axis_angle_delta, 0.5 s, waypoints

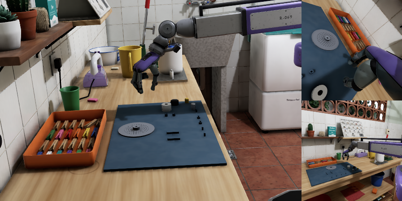R 706 -303 102, -1 -1 -100, 100 -4 -1, 37, tips 15 21 122, 24 74 123, 6 73 123, -8 32 78, -18 32 70. Base. Camera 1371 894 513, -47 -82 -32, -86 51 -6

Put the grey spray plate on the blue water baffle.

position: 9.2 9.6 -3.0; rotation: 0.05 -0.03 1.00 10.9; gripper: 3.7; thumb: 0.0 0.0 0.0; index: 0.0 0.0 0.0; middle: 0.0 0.1 0.0; ring: 0.0 0.0 0.0; little: 0.0 0.1 0.0
base: 0.0 0.0 0.0
